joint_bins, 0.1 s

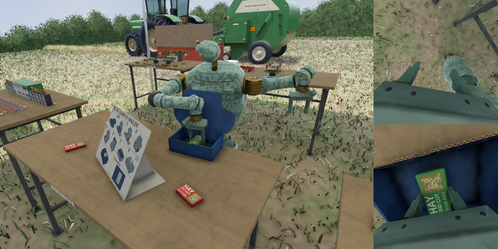R joints 101 12 -83 92 -134 115 47, 515 5 57, 0 3 -100, -11 -99 -3, 58. L joints 109 129 -67 132 -127 139 -31, 217 502 164, -1 -1 -100, 30 -95 0, 76. Torso joints 173. Base. Camera 1479 347 623, -84 -35 -42, -37 93 -4

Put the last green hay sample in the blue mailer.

128 128 128 128 128 128 128 163 128 128 128 128 128 128 128 175 128 128 128 128
